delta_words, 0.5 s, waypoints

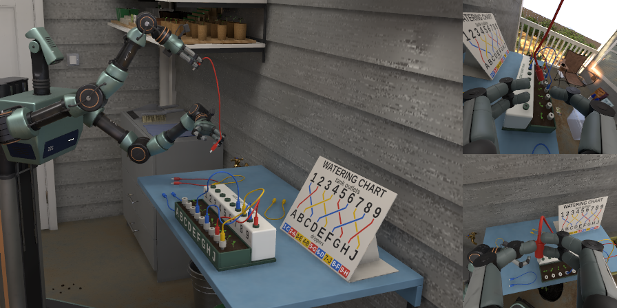R -104 266 2013, 77 61 18, 23 0 -97, 6, tips 0 -13 129, 12 9 131, -12 11 131. L -63 563 2081, 24 24 -94, -90 -30 -31, 28, tips 0 23 129, 12 -22 131, -12 -22 130. Base. Camera 842, 1 28 96, 100 -2 0

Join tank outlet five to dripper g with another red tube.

R near 1 close 6t500513492i500489494m500488493 L right 20 down 10 near 61 tipleft 13 open 1t500500500i500500500m500500500 B500500500
